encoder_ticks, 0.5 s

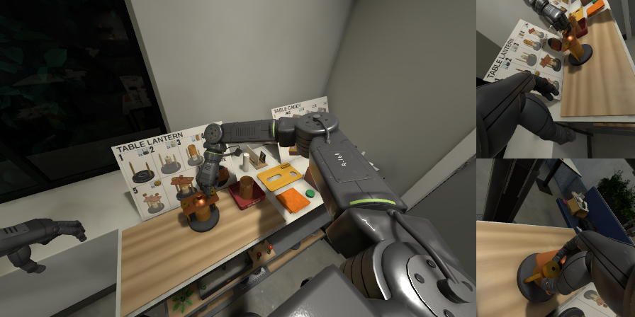R joints 95 38 -107 82 134 -77 -96, 487 -136 136, 0 0 -100, -64 77 0, 18, tips 13 18 105, 12 61 106, 6 37 62, -9 34 55, -18 33 49. L joints 118 76 -118 121 107 -50 -20, 440 235 205, -1 0 -100, -52 85 0, 60, tips 13 -3 105, 20 -76 105, 5 -76 105, -9 -34 55, -18 -33 50. Torso joints 770. Base. Camera 129 -40 590, 67 -37 -64, -49 -87 0
3124,2478,826,2984,3571,1174,955,18,13,18,105,12,61,106,6,37,62,-9,34,55,-18,33,49,3386,2910,702,3421,3267,1479,1820,60,13,-3,105,20,-76,105,5,-76,105,-9,-34,55,-18,-33,50,770,0,0,2048

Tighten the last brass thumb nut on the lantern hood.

3129,2466,817,2972,3575,1158,929,16,13,21,105,12,58,105,5,37,62,-9,34,55,-18,33,49,3386,2910,703,3421,3268,1479,1819,61,13,-3,105,20,-76,105,5,-76,105,-9,-34,54,-18,-33,50,769,0,0,2048
